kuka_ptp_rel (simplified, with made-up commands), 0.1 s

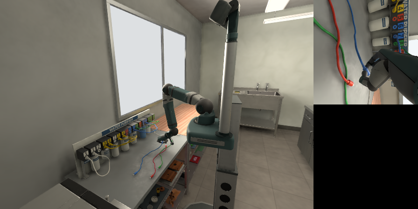R joints 26 69 126 -66 -47, 441 -202 56, 12 -55 -83, 99 17 4, 1, tips 18 35 106, 18 58 108, 6 45 62. Torso joints 794. Base. Camera -6 1002 768, 37 -90 -25, -93 -37 -4

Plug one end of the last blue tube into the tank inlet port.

PTP_REL {A1 0.56, A2 -2.17, A3 2.93, A4 -3.57, A5 -0.40}
GRIP(0.0)
SET_thumb({thumb_x 0.1, thumb_y 2.4, thumb_z -1.9})
SET_index({index_x 0.0, index_y -2.1, index_z -2.0})
